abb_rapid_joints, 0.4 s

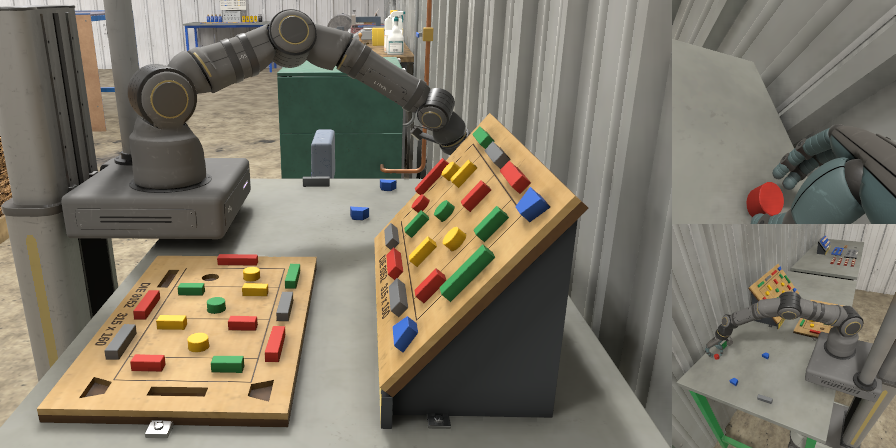R joints -31 64 -29 64 67 31 -57, 646 197 29, 0 1 -100, 87 50 0, 34, tips 13 16 104, 18 62 105, 4 63 105. Torso joints 592. Base. Camera 424 -1124 433, -5 94 -34, 100 5 -1
MoveAbsJ [-31.0,63.9,-29.2,64.5,67.2,31.1,-56.8], vmax, fine, tool0;
g_MoveTo 33.6;
Set_thumb [12.8,16.1,104.2];
Set_index [17.7,62.1,105.3];
Set_middle [3.5,62.5,105.3];
Set_torso [592.4];
Set_base [0.0,0.0,0.0];

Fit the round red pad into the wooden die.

MoveAbsJ [-30.5,64.4,-28.5,64.3,67.7,30.6,-57.6], vmax, fine, tool0;
g_MoveTo 20.5;
Set_thumb [12.4,21.8,104.3];
Set_index [17.7,53.9,105.3];
Set_middle [3.6,54.4,105.3];
Set_base [-0.2,-0.1,0.0];
